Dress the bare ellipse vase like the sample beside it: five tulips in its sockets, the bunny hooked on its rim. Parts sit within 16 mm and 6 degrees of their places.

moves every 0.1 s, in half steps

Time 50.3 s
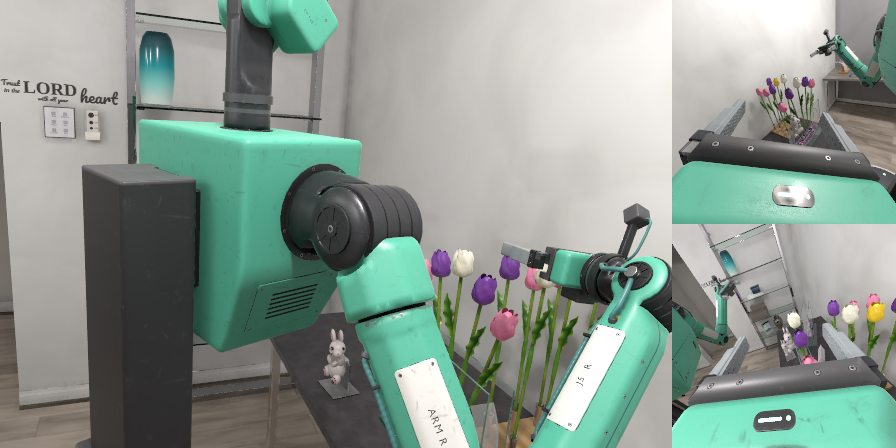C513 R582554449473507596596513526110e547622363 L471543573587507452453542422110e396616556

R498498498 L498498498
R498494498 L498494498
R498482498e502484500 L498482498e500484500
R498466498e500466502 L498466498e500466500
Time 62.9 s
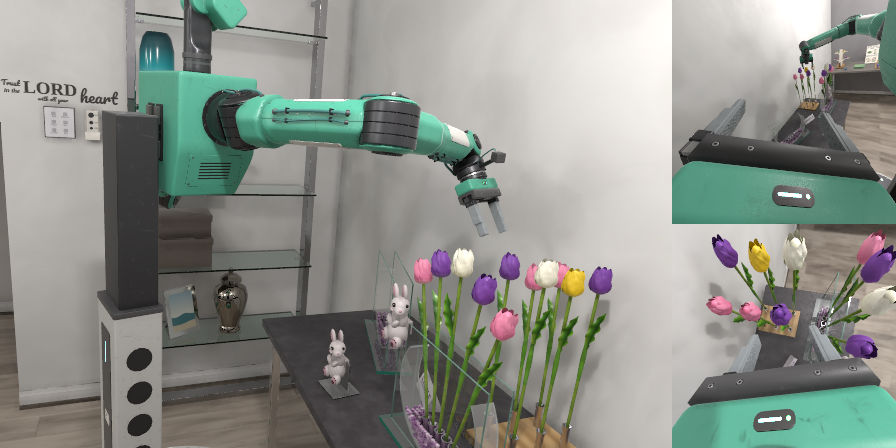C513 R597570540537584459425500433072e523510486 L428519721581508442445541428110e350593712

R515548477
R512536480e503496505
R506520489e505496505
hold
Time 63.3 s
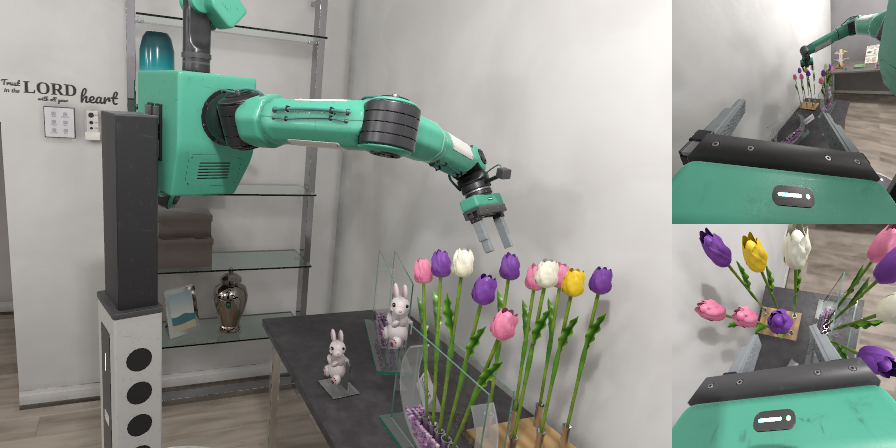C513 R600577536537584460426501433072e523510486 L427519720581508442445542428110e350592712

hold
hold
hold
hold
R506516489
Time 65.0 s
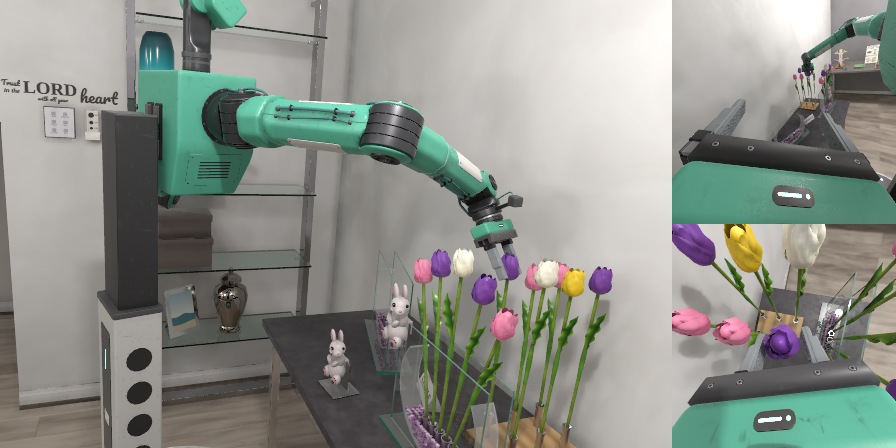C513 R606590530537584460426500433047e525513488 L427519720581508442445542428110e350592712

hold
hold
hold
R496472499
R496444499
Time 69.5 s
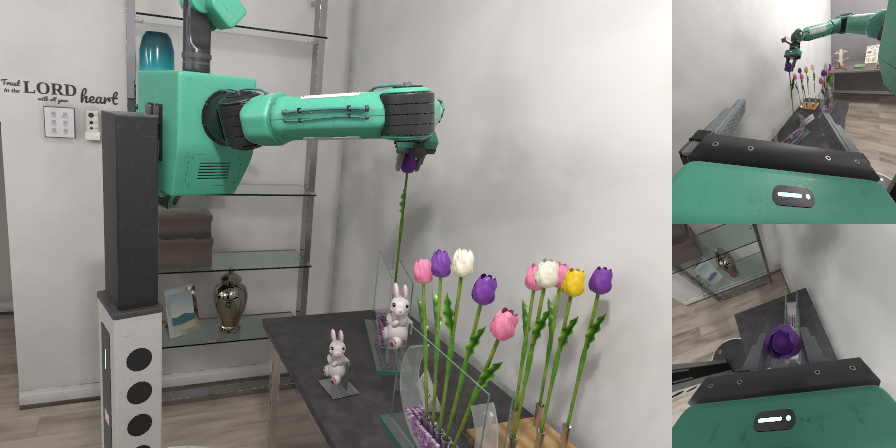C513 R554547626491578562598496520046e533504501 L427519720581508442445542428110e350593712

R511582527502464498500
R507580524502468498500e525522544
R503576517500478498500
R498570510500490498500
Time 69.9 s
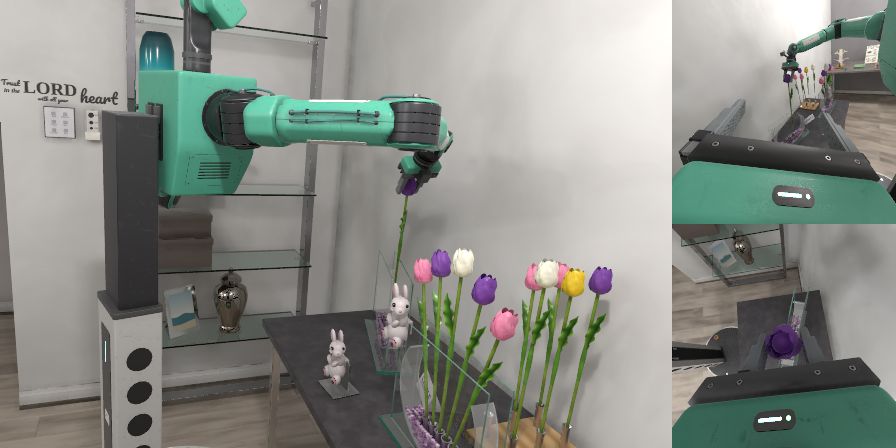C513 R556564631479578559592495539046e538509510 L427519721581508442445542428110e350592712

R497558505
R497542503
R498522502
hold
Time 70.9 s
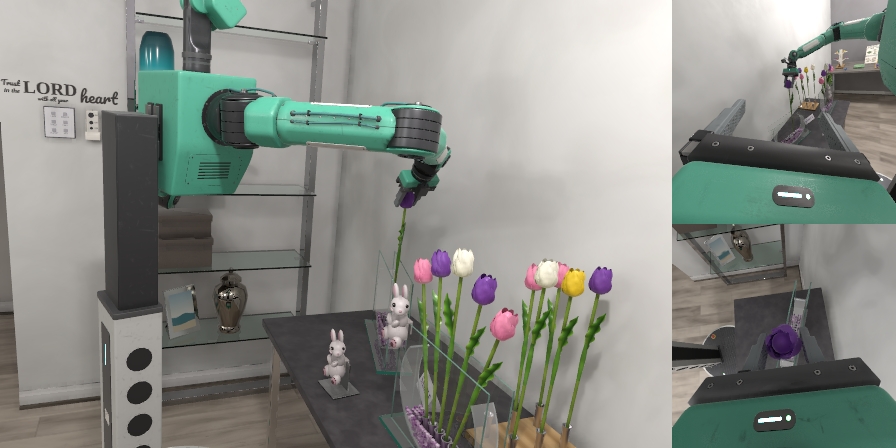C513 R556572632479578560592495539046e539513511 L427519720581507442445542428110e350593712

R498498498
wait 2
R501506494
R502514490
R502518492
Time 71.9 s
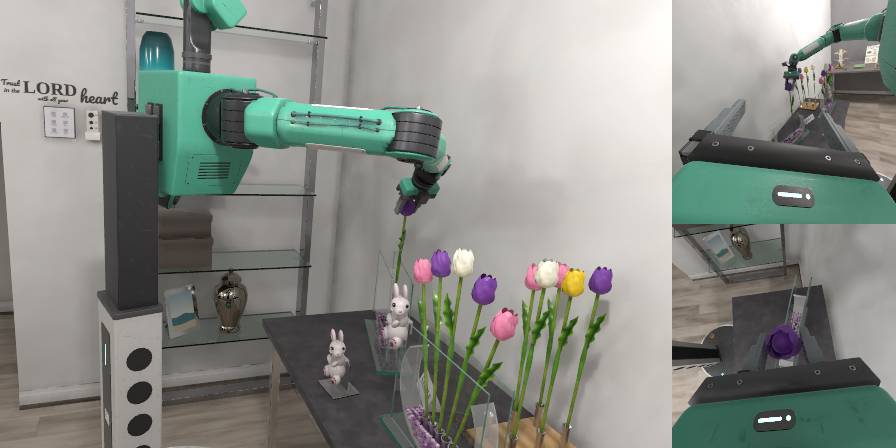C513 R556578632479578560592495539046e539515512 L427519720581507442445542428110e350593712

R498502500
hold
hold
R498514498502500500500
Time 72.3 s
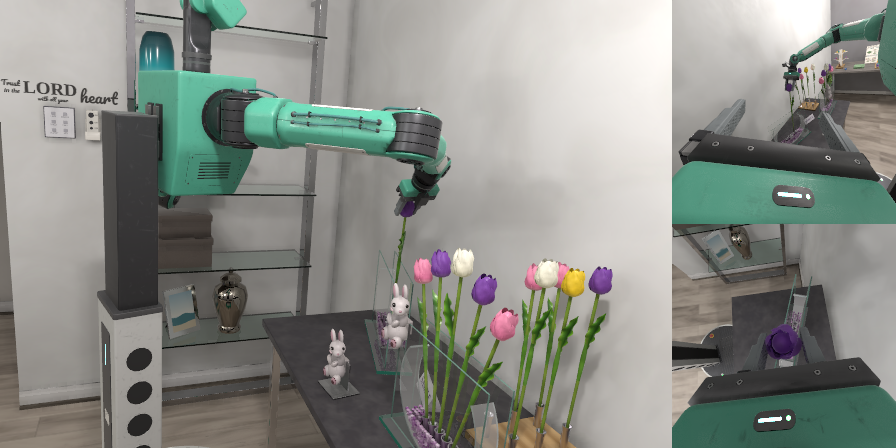C513 R556578632479577560592495539046e539515512 L427519720581507442445542428110e350593712

R497530495
R497538493502500500500
R497538493502502500500e503512507
R497534493504500501500e503510507
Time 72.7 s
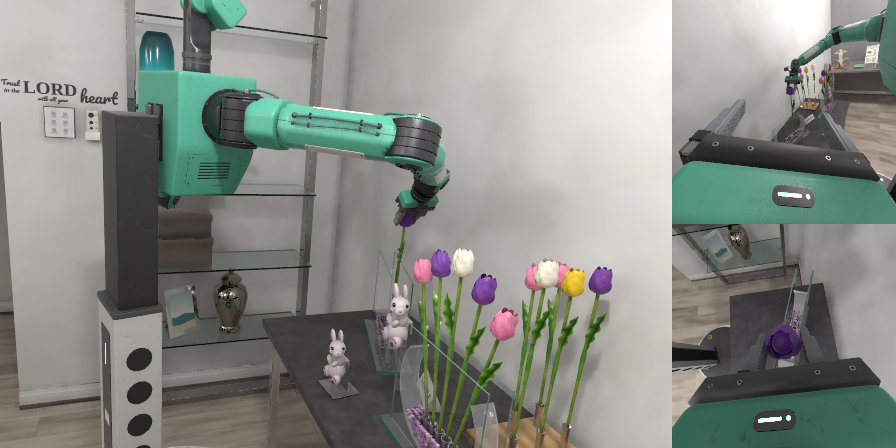C513 R556587631479576561592495539046e539518512 L427519720581508442445542428110e350593712

R497526495e501512504
R497512495
R498502498
hold
hold
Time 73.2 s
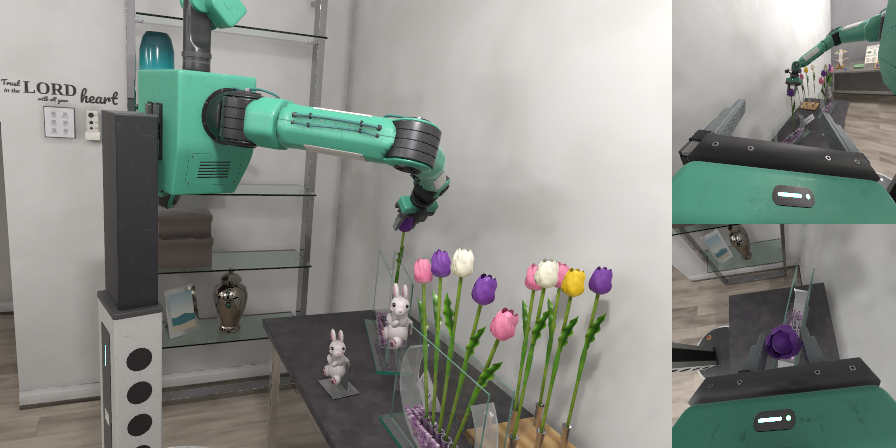C513 R556589631478575562592494539046e539520512 L427519720581507442445542428110e350592711

R498500500500500500526
hold
hold
hold
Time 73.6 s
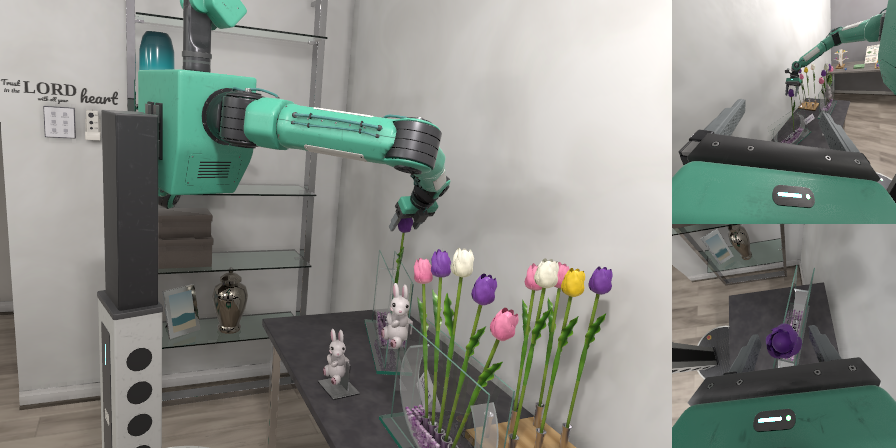C513 R556589631478575562592495539072e539520512 L427519720581507442445542428110e350592711

hold
hold
R502478482
R510456463500502498500
R514442452500506498500
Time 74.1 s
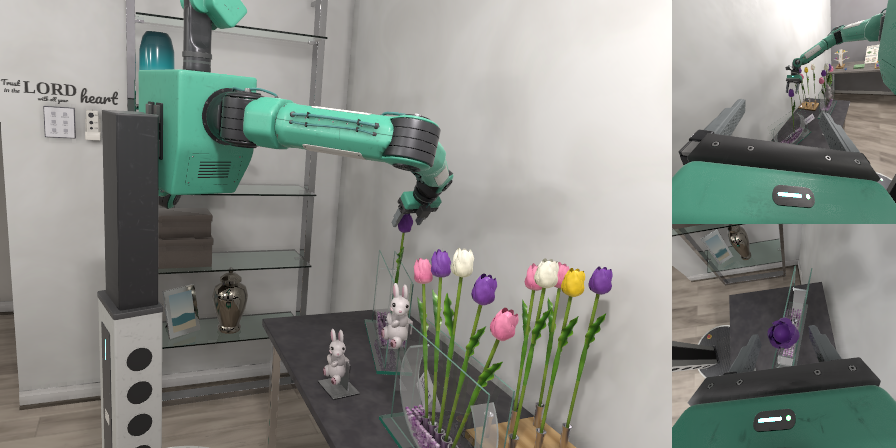C513 R558584626480576562592494538072e537518508 L427519721581507442445542428110e350592711

R515440450500512500500
R518450455500524502500
R520464461500534502500
R524474466500536500500
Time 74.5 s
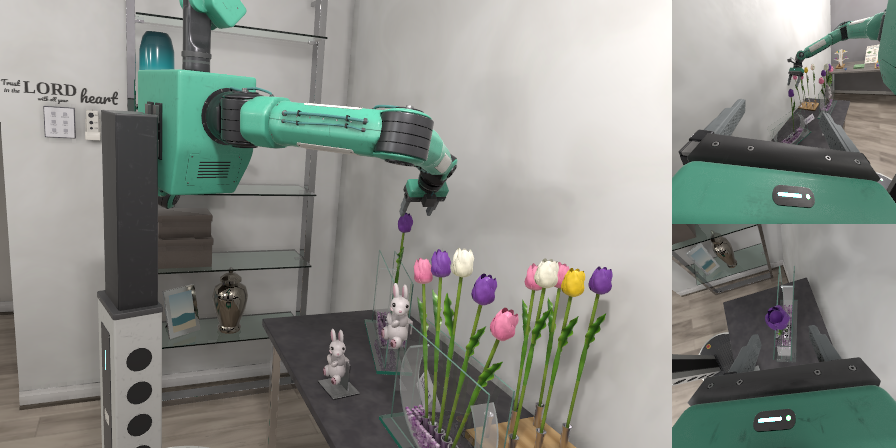C513 R563574617491576565598495520072e532515498 L427519720581507442445542428110e350592711

R525476469500536500500
R525480469500538500500
R526484467500538500500
R526486465500538500500
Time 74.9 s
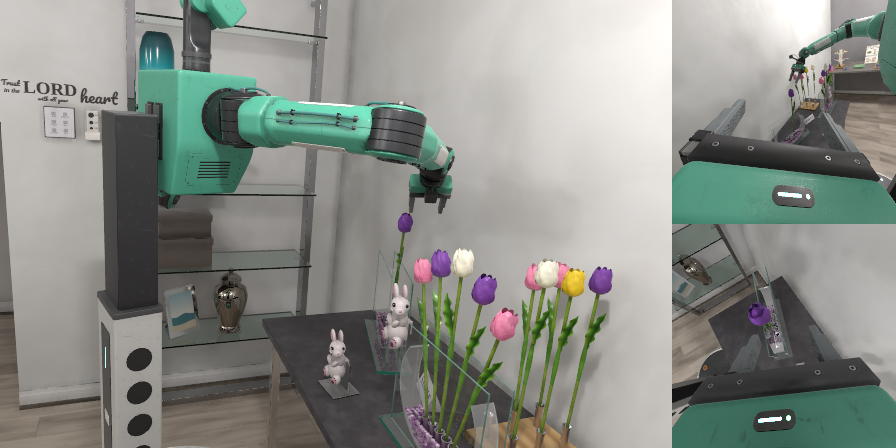C513 R569571611509576565600495492072e527514491 L427519720581507442445542428110e350592711

R527488467500538502500
R527490467500538502500
R527492467500538500500
R527494467500538500500
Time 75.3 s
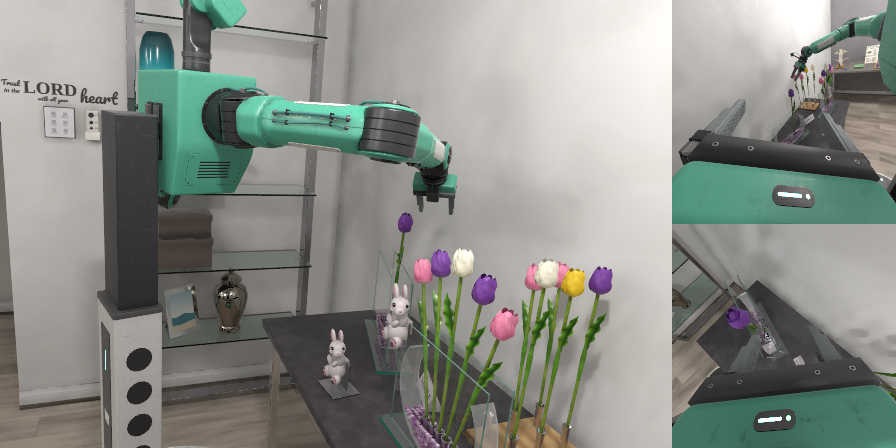C513 R576569604526576560593495465072e523513487 L427519720581507442445542428110e350592711

R527494467500538500500
R526496467500538500500e493494494
R526498467500538500500
R526498467502538500500
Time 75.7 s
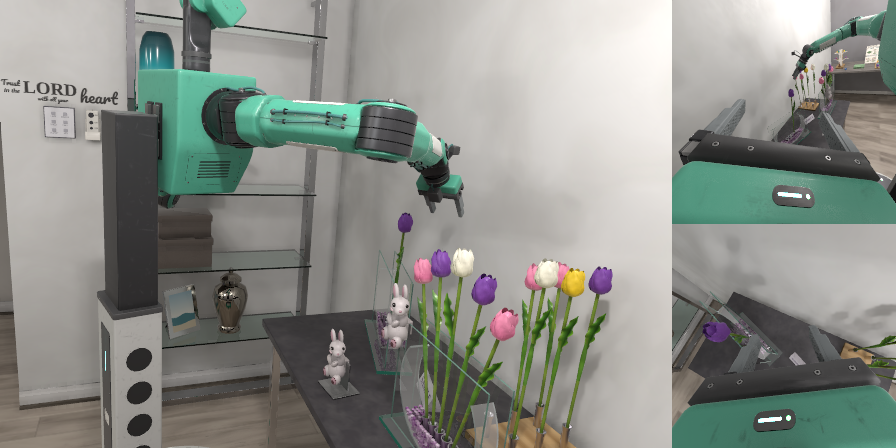C513 R582569597541576551580496440072e522513485 L427519720581507442445542428110e350592711

R526500465500538502500
R526500465500538502500
R526502467500538500500
R523502468500538500500
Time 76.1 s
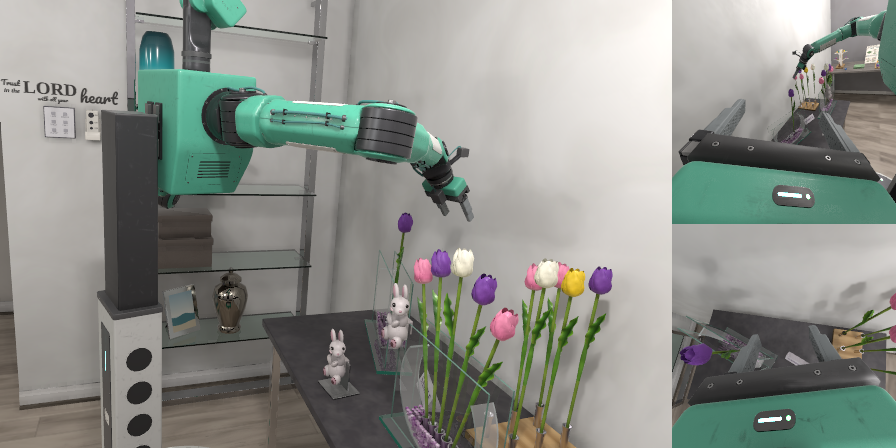C513 R588569590553576538561497421072e521513484 L427519720581508442445542428110e350592711

R524502466500538500500
R524502466500538500500
R524502466500538500500
R524502466500538500500
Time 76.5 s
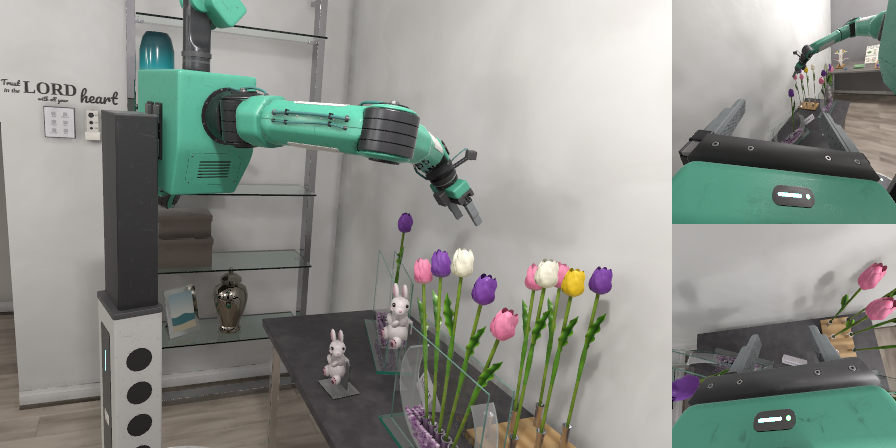C513 R594570583561576522536498407072e523514486 L427519720581507442445542428110e350592711

R522504466500538500500e513494517
R522504466500538500500e515494517
R522502466500538500500e515496517
R522504464500538500500e516498520
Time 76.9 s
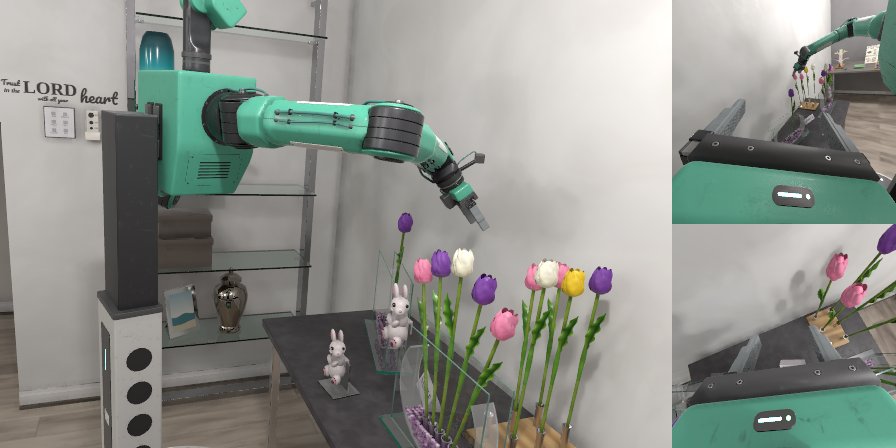C513 R599571576565576504509498400072e525513489 L427519720581508442445542428110e350592712

R522504466500538500500e516498520
R520504463500538500500e517494524
R520504465500538500500e518500522
R522504466500538498500e517500524
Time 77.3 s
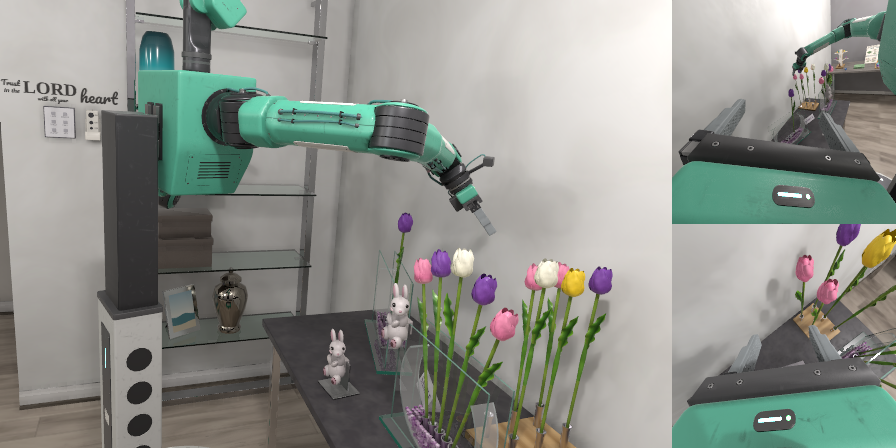C513 R605573569563576487481499402072e528512493 L427519720581507442445542428110e350592712

R520508465500538500500
R520504463500536500500
R520506463500536500500
R520506463500538498500
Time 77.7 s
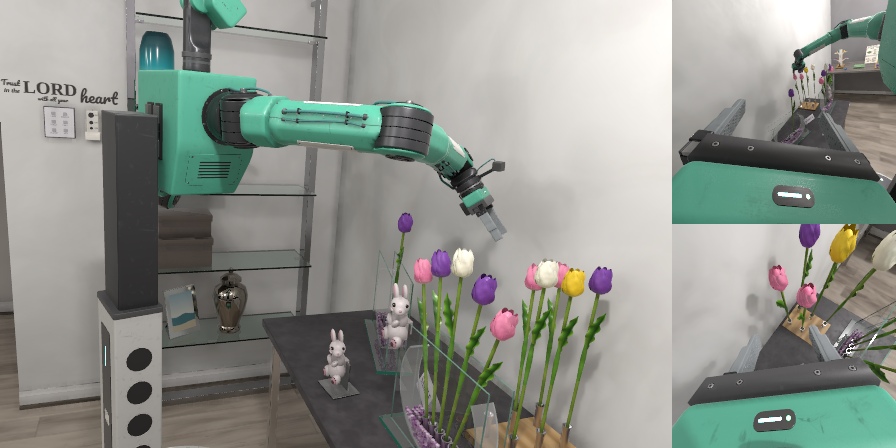C513 R610575561557577470455499411072e531513498 L427519720581507442445542428110e350592712

R520508463500538498500
R520508463500538500500
R518510463500538500500
R518514465500538498500e516498532
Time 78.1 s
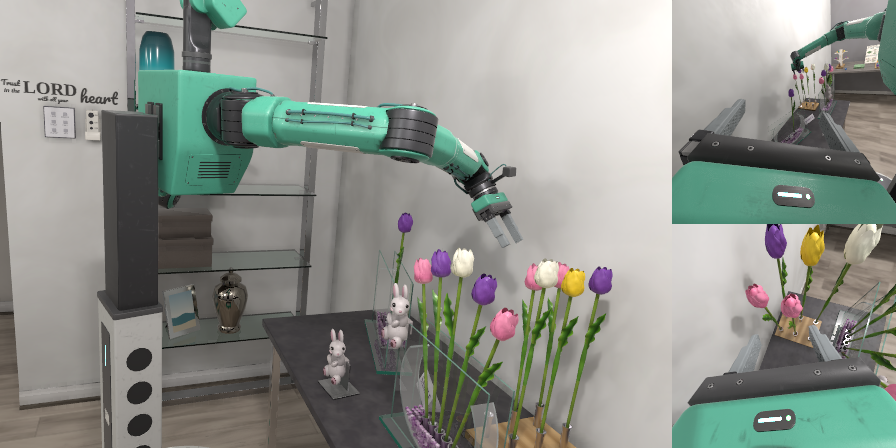C513 R615577554547577456432500427072e535514503 L427519720581508442445542428110e350592712

R516518464500536498500
R515518468500534500500
R512520472500530500500
R510522473500520500500
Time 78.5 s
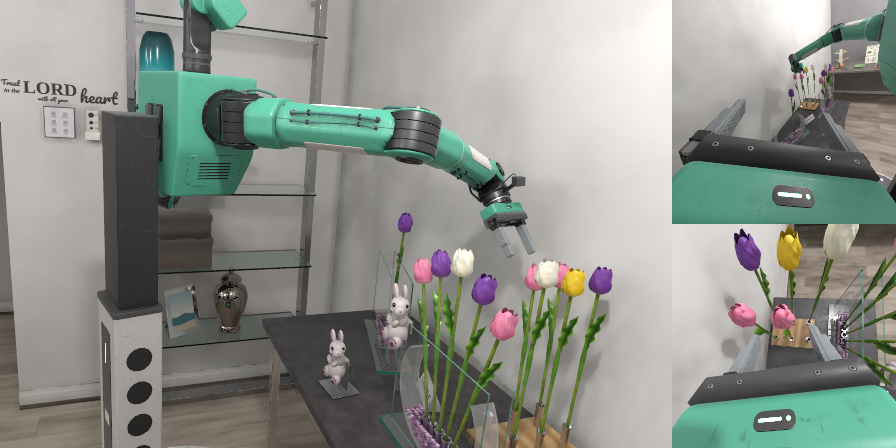C513 R618582548535577446416500445072e538515509 L427519720581508442445542428110e350593712

R507522477500510500500
R503514486
hold
R498498500500500498500
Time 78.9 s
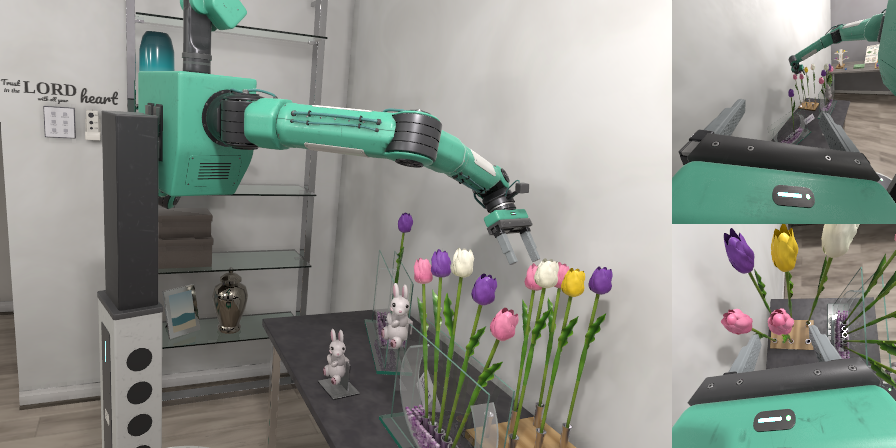C513 R620585545534577445415500447072e538516510 L427519720581508442445542428110e350593712

hold
hold
R505516487
R514534472
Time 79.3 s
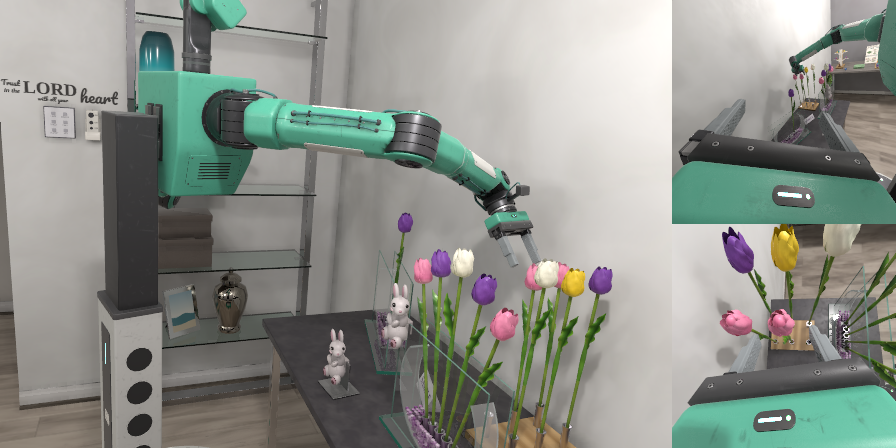C513 R621588544534577445415500448072e538517510 L427519720581507442445542428110e350593712

R518546465
R517546467
R514538472
R508526479
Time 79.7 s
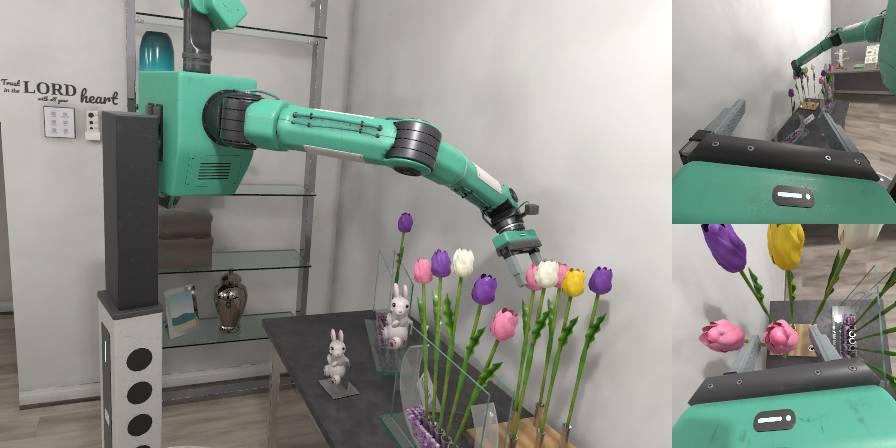C513 R625597537534577445415500448072e539521511 L427519720581508442445542428110e350593712

R502512488
R499502496
hold
hold
R498496500500500500467
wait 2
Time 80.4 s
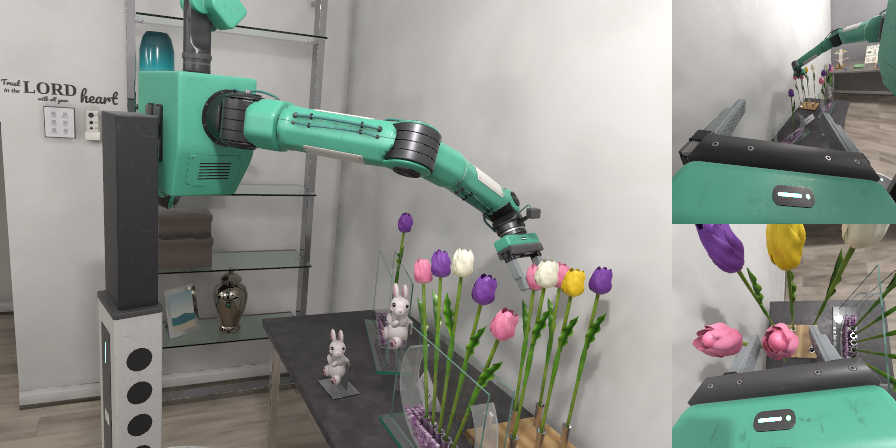C513 R625598537534577445415500448072e539521511 L427519720581508442445542428110e350593712

hold
hold
hold
hold
hold
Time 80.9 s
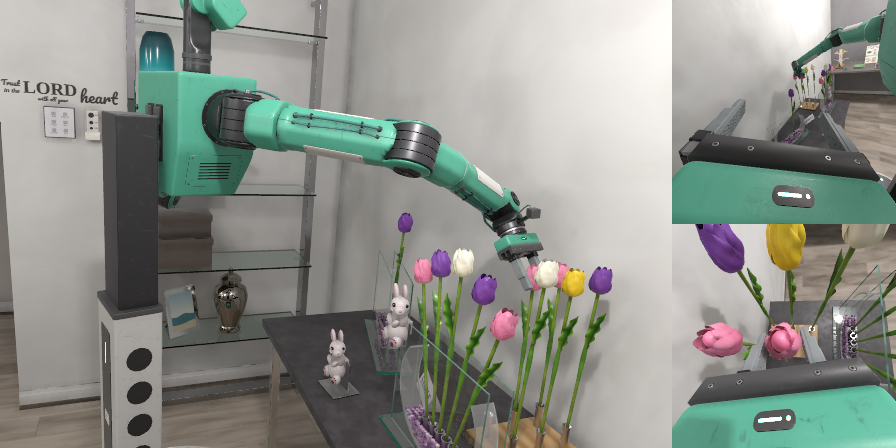C513 R625598537534577445415500448047e539521511 L427519720581508442445542428110e350593712

R498472500
R498444500
R496416499
R496400501500498500500e494466482
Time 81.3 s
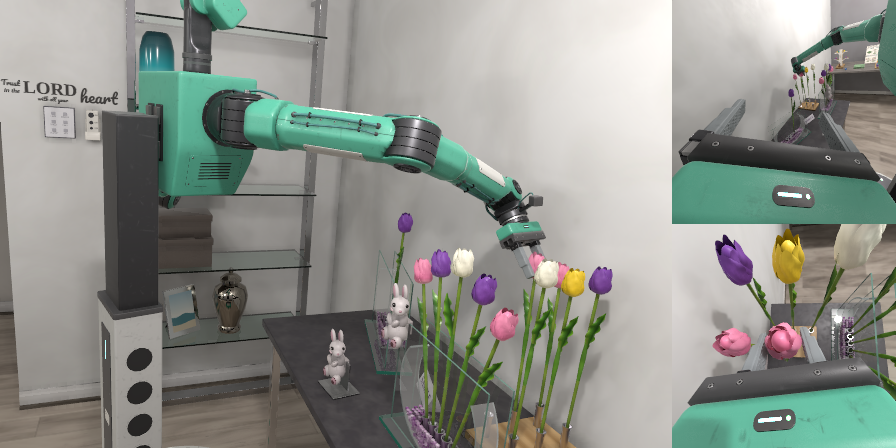C513 R625588537534577446415500447047e537518509 L427519720581508442445542428110e350593712

R498390512500486500500e488460479
R499388522498474500500e488460479
R501390533496466499500
R500392539497466497500
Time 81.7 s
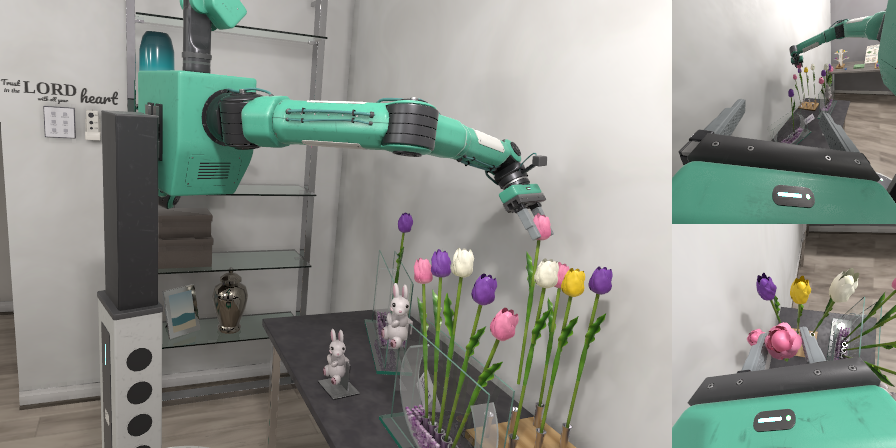C513 R626565541543576451425500434047e535510503 L427519720581507442445542428110e350593712

R501392545498464498500
R501392545498464498500
R500394547497462497500
R498396549497462497500
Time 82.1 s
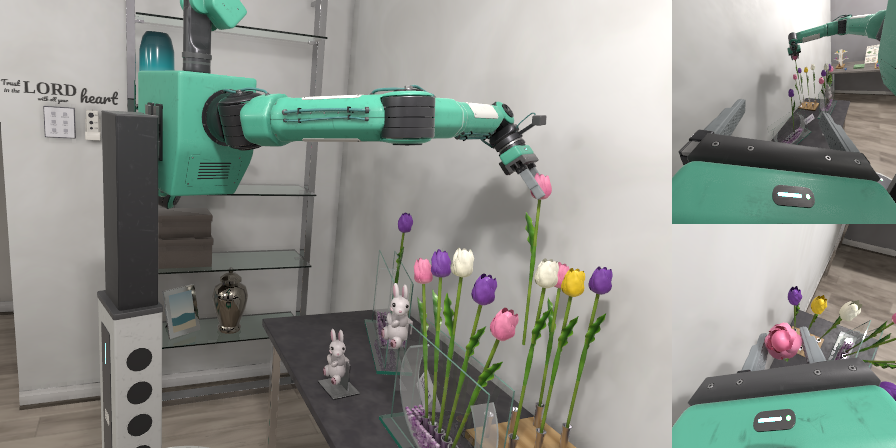C513 R626542550556574463445500416047e533505500 L427519720581507442445542428110e350593712

R489398551498462498500e496472499
R479402553498462498500e491470494
R467406550499462496500
R455414550499462496500
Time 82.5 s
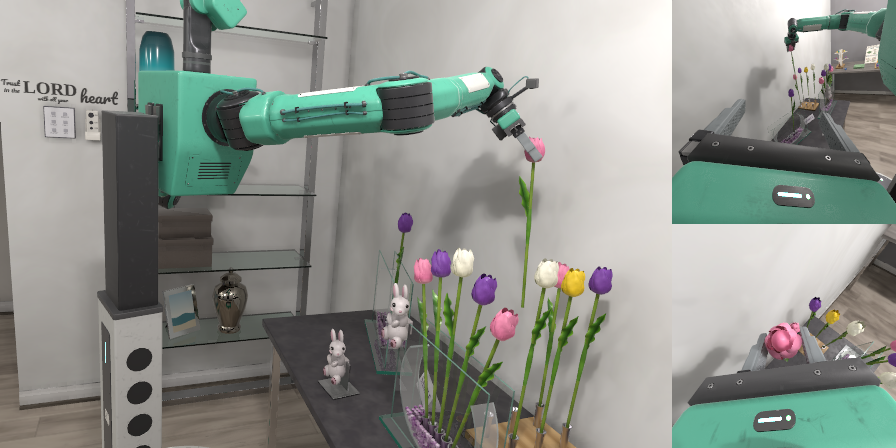C513 R622522561566572479471499404047e531500499 L427519720581507442445542428110e350593712

R445422548498462498500
R435432546498462498500
R427438544501462496500
R419446544501462496500
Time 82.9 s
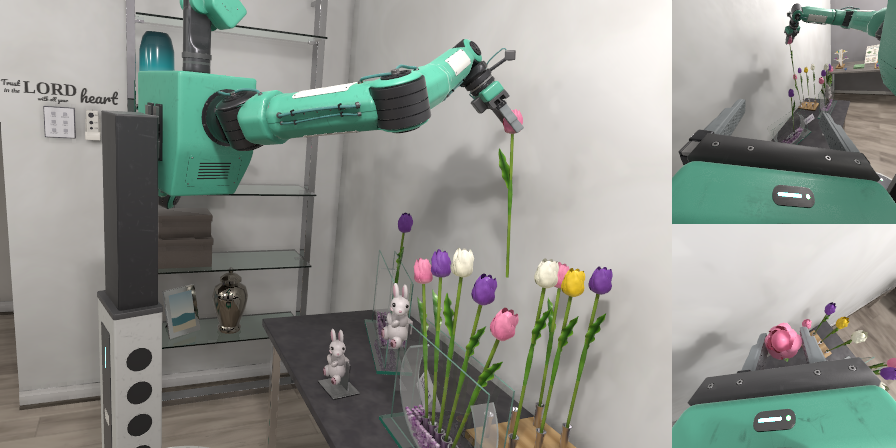C513 R609507571571570498498498400047e527499494 L427519720581507442445542428110e350593712

R416452541500462498500
R412458539500462498500
R408464538500460498500e481500475
R405470535500460498500e480498477
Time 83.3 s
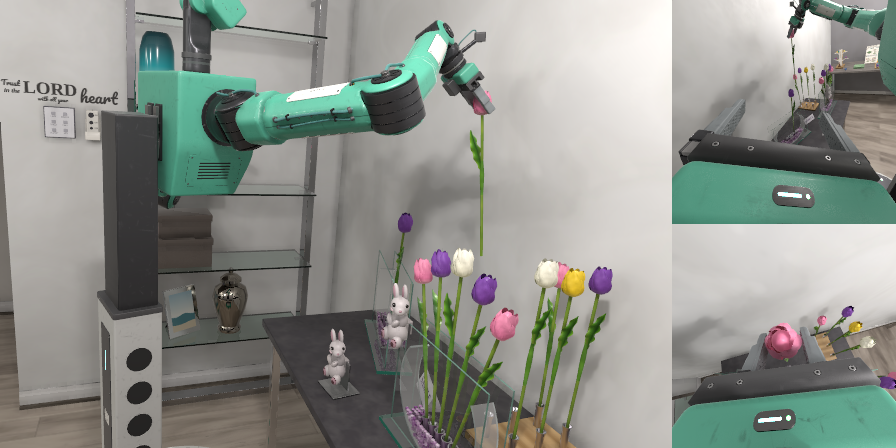C513 R590498579571568518527497404047e523499489 L427519720581507442445542428110e350592712

R403474535500462498500
R403478535502462498500
R403484535502462498500
R400490536503462497500
